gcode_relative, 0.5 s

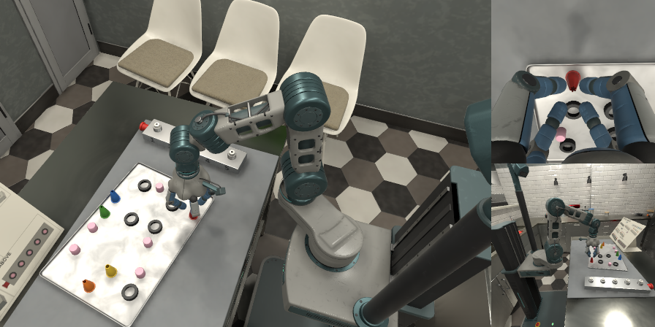R 479 11 92, 0 0 -100, 83 55 0, 32, tips 0 -26 158, 25 0 157, 0 25 157, -25 0 157. Base. Camera 228 496 993, 13 -59 -79, -96 -28 5

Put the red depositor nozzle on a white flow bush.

G91 G1 X-0.1 Y-0.4 Z-51.0 A0.0 B0.0 C0.0 S24.5
M100 (thumb) 0.0 6.0 -1.0
M100 (index) -4.9 0.0 0.0
M100 (middle) 0.0 -4.4 -0.3
M100 (ring) 3.5 0.0 0.0
